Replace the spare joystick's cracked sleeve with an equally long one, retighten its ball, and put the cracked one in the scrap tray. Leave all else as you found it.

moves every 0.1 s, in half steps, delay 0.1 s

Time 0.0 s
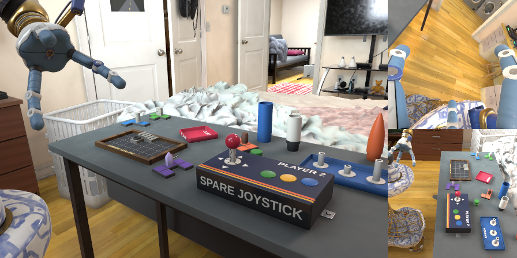C518 R456515363557547433429489431142t500418647i571541647m429541647e386456336

hold
B500497500
B502489500
B503477500
B504466500
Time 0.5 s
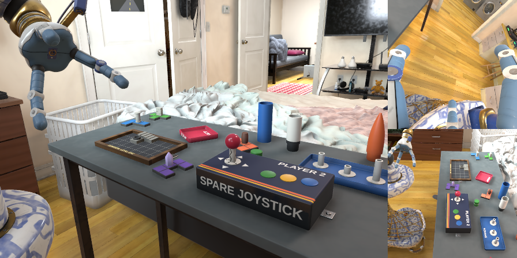C518 R460515362557547433429489431142t500418647i571541647m429541647e391456335

B505458500
B507451500
B508447500
B507445500
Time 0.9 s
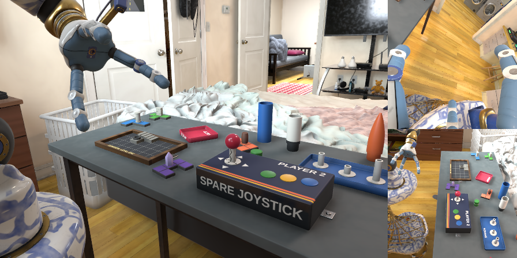C518 R481515358557547433429489431142t500418647i571541647m429541647e411456331

B507445500
B507448500
B506454500
B505462500
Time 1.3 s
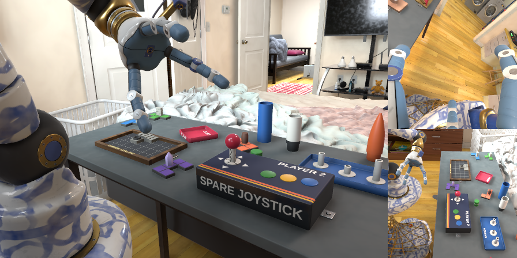C518 R504515354557548433429488431142t500418647i571541647m429541647e434456327

B504471500
B503481500
hold
hold
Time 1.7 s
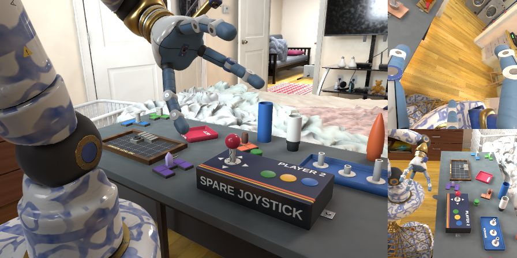C518 R513515352557548433429488431142t500418647i571541647m429541647e443456325

hold
hold
hold
hold
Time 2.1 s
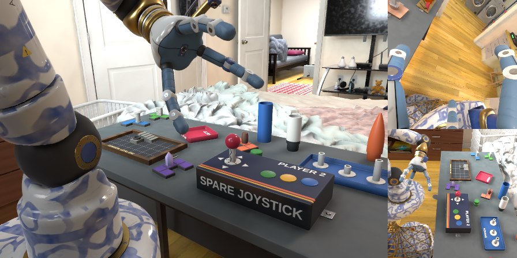C518 R512515352557548433429489431142t500418647i571541647m429541647e442456325

R500500506508506494500t500503500i498499500m502499500
R503502511519514488500t500508500i493496500m507496500
R503502520535526478500t500512500i490494500m510494500
R504504528550538467500t500511500i491495500m509495500
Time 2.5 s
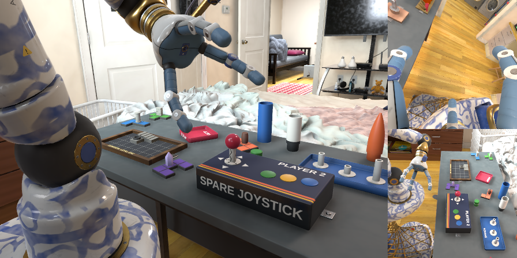C518 R512515354555552434421506439132t500426647i564537647m436537647e443455327

R505506538564552458500t500508500i491495500m509495500
R507506545571564451500t500506500i491495500m509495500
R509506546571570451500t500505500i491495500m509495500
R507506545571574454500t500505500i491495500m509495500
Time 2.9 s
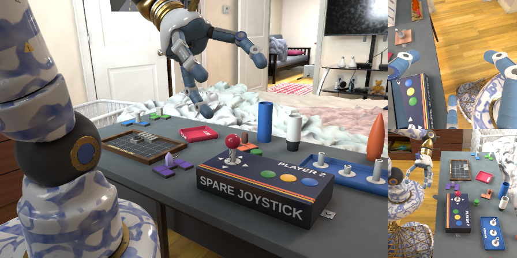C518 R513517364547566441416554493109t500436647i553531647m447531647e443454333

R507506545569576455500t500506500i491495500m509495500
R507508545565580457500t500507500i491494500m509494500
R507508545562584460500t500508500i491494500m510494500
R507508545560586463500t500508500i490494500m510494500
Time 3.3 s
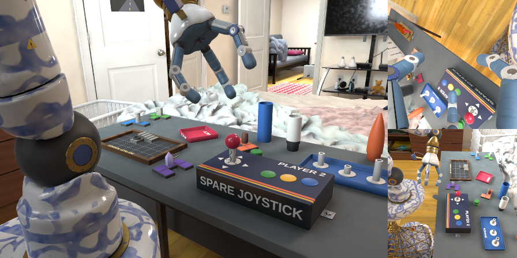C518 R515519374538579451456562565087t500444647i543525647m457524647e445453339

R507508545557588466500t500508500i490494500m510494500
R507506545556590467500t500508500i489494500m511494500
R509506546553594470500t500509500i495497500m505497500
R507508545550596473500t500512499i495497499m505497499
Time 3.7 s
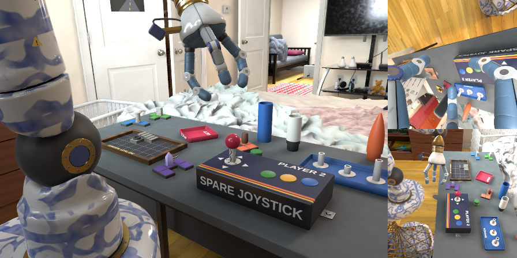C518 R516521384530588463526530592064t500454647i532518647m468518647e447452344

R508510544547596476500t500512499
R507510542545598479500t500503499i493496498m507496498
R506512541542600482500t500513496i479488492m520488492
R506512541539602485500t500503500i500500501m500500501
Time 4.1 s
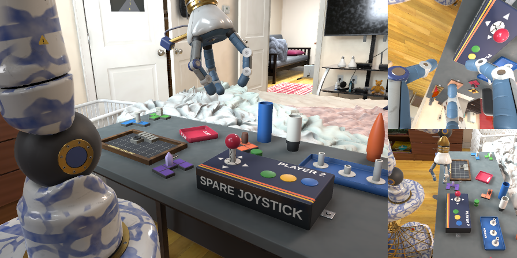C518 R518524394522594474585494552044t500464645i524513645m476513645e451452348

R507514539536602488500t500510498i491495497m509495497
R507516539534604490500t500498502i510506504m490506504
R508520538531606493500
R507522537530606495500t500496502
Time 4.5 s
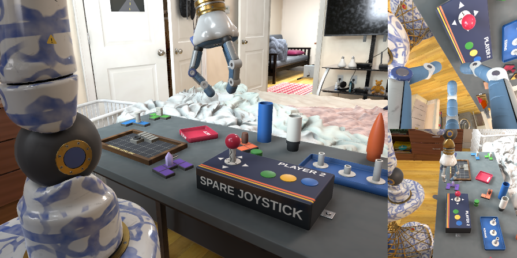C518 R519528403514598485595482474042t500469646i525514646m475514646e456452353

R505522535525606496500
R505522535523608499500
R507526534520610502500
R505528530517608505500
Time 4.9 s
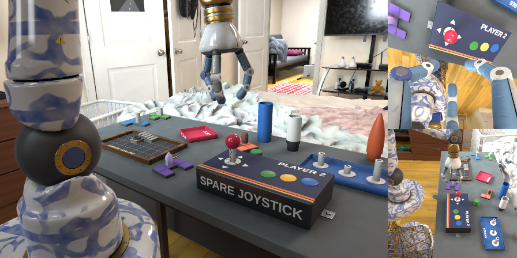C518 R520533411506600494544491411049t500467647i528516647m472516647e461452357

R504528525514596505500
R503524520509582505500
R503518514504558504500
R502512510503536503500
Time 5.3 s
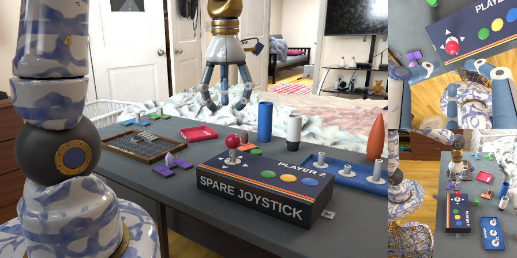C518 R521539415501600499485499401049t500467647i528516647m472516647e465453360

R499504504501518501500
R500500500
hold
hold
R504508501503502500500t500498500i502502500m498502500
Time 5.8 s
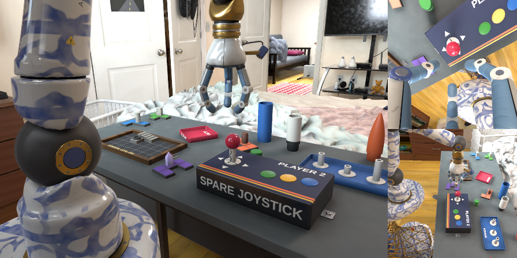C518 R521540416500600499477499403049t500467647i528516647m472516647e465453361

R509520503503506500500t500497500i503502500
R514536502500514500500
R519548504500520500500t500499500
R516552504500520500500m499500500
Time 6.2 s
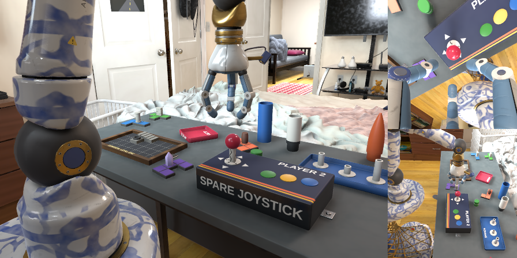C518 R523546417500600500470500405055t500464647i530518647m470518647e469454364

R511550502500520500500
R504546501500518500500
R500542500500516500500
R500534500500514500500
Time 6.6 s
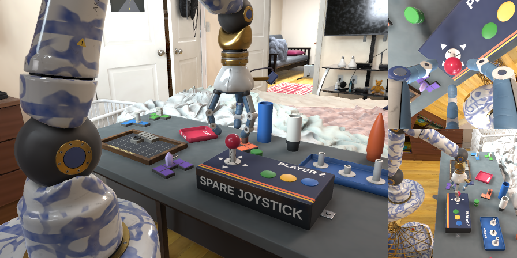C518 R525556417500600500456500410055t500464647i531518647m469518647e473456367

R500524500500510500500
R500512500
R500502500500502500500
R500500500
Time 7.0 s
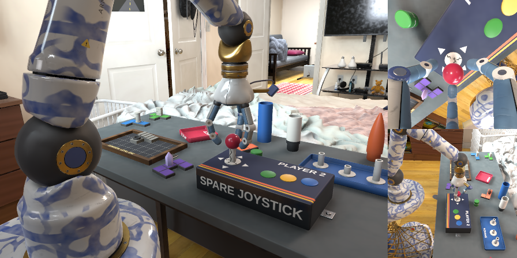C518 R525561417500600500451500413055t500464647i531518647m469518647e474457369

hold
Rt500503500i497498500m503498500
R499500499500500497500t500509500i492495500m508496500
R499502499t500512500i489494500m511494500
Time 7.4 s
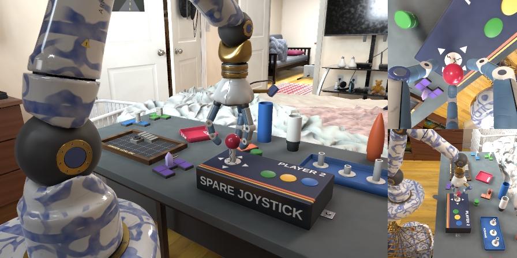C518 R525561417500600500451500413052t500466647i530517647m471517647e473456368

Rt500503499i496498499m504498499
Rt500512496i485491494m515491494
Rt500504500i496497500m501499500
Rt500508498i489493496m511493496
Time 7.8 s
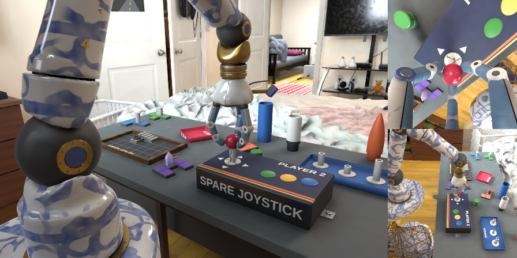C518 R525561417501600500451501413033t500476645i521512646m479512646e473456368

R500498500500498500500t500517492i477487487m524486487
Rt500525486i467481477m533481477
Rt500524487i469482478m532482478
Ri469482478
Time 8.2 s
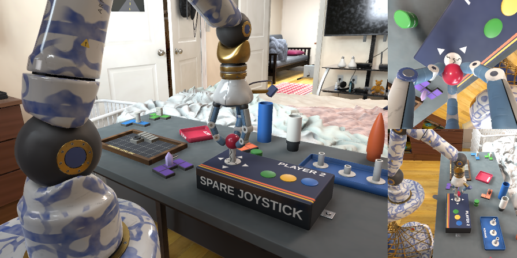C518 R525561417501600500451501413030t500478645i520512646m480512646e473456368

R500498500500494500500m532482478
R500498500500488500500t500524487
R500498500500482500500
R500498500500478500500
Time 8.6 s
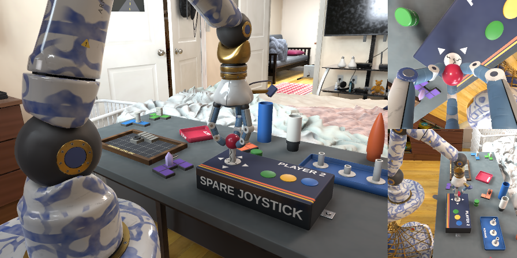C518 R525561417501600500459500409030t500478645i519513646m479511646e473456368

R499498501500474500500
R497498500500472500500i472480479m534485478
R497498500500472500500
R497498500500470500500i474478480m536487478
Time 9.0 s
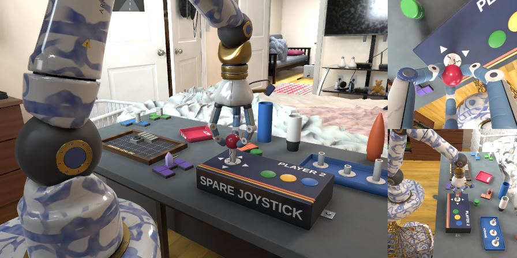C518 R526561417500600500476500403030t500478645i517514645m477509646e474457368

R497498500500470500500
R497498500499470499500
R497498500499470499500m536487477
R497498500500470500500
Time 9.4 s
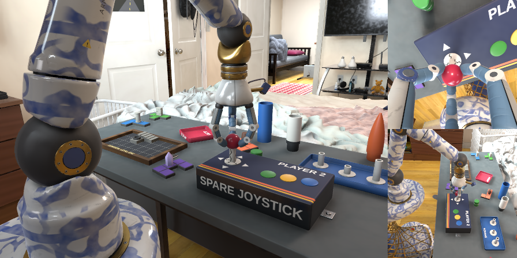C518 R525561417501600500498500400030t500478645i519512646m479511646e474457368

R499498499500470500500
R500498500501468499500i470481478
R500498500501468499500
R501498499500468500500i468482478m532483478
